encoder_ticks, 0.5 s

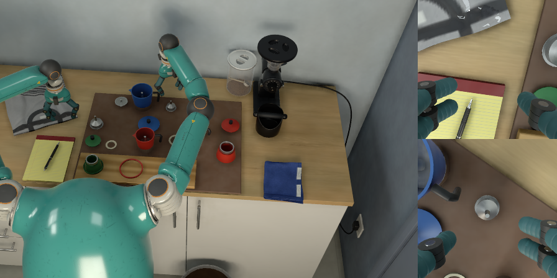R joints 120 56 -76 54 -83 99 -94, 654 -268 120, 1 -1 -100, 50 -87 1, 59, tips 0 -38 145, 12 37 146, -12 37 146. L joints 125 60 -81 92 -74 92 -31, 537 139 108, -1 0 -100, -1 -100 0, 56, tips 0 37 145, 12 -36 146, -12 -36 147. Torso joints 382. Base. Camera -746 -262 1551, 62 -8 -78, -7 -100 4
3417,2689,1180,2666,1104,3177,974,59,0,-38,145,12,37,146,-12,37,146,3470,2736,1123,3096,1207,3093,1690,56,0,37,145,12,-36,146,-12,-36,147,382,0,0,2048

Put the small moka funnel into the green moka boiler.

3355,2697,1178,2713,1093,3115,995,48,0,-33,145,12,32,146,-12,32,146,3471,2737,1123,3097,1207,3094,1690,57,0,38,145,12,-37,147,-12,-37,147,382,0,0,2048
